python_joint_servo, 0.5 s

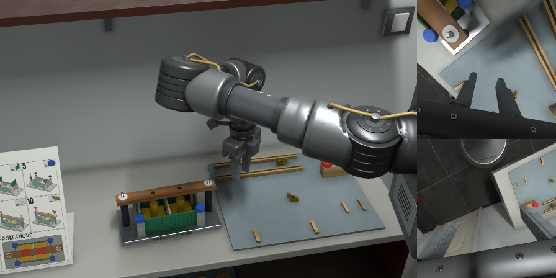R joints 155 6 -125 119 -34 45 -154, 381 -62 451, 0 0 -100, 0 100 0, 110. L joints 101 67 -121 112 -70 -4 6, 414 464 140, 0 0 -100, 79 -61 0, 33. Torso joints 846. Base. Camera -712 527 1066, 81 2 -59, 1 -100 -1
right.servo_j([2.706, 0.099, -2.183, 2.073, -0.597, 0.788, -2.693])
right.gripper.move(0.110)
left.servo_j([1.763, 1.167, -2.105, 1.961, -1.215, -0.065, 0.104])
left.gripper.move(0.033)
torso.move(0.846)
base.move(0.000, 0.000, 0.000)

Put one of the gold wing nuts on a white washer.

right.servo_j([2.707, 0.099, -2.182, 2.074, -0.597, 0.789, -2.692])
left.servo_j([1.556, 0.827, -2.092, 1.940, -1.070, -0.195, 0.599])
